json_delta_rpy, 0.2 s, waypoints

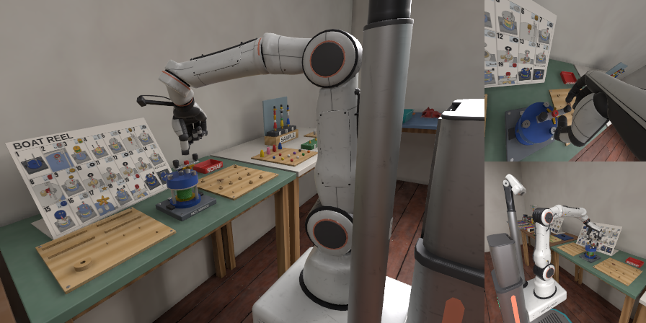R 602 8 190, 4 -4 -100, 74 -67 6, 23, tips 24 36 156, 24 98 158, 9 61 105, -14 57 94, -30 56 84. Base. Camera -160 533 426, 66 -69 -30, -74 -67 -8

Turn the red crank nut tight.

{"arm": {"position": {"x": -13.3, "y": -23.4, "z": 33.3}, "rotation": {"roll": 0.4, "pitch": 0.3, "yaw": 0.0}, "grip": 0.27, "thumb": {"thumb_x": -3.6, "thumb_y": -9.4, "thumb_z": 9.2}, "index": {"index_x": -2.4, "index_y": 8.3, "index_z": 8.1}, "middle": {"middle_x": -0.8, "middle_y": 0.5, "middle_z": -0.6}, "ring": {"ring_x": -0.1, "ring_y": -0.2, "ring_z": 0.1}, "little": {"little_x": 0.1, "little_y": -0.3, "little_z": 0.2}}, "base": {"forward": -0.1, "left": -0.1, "turn_left": 0.0}}
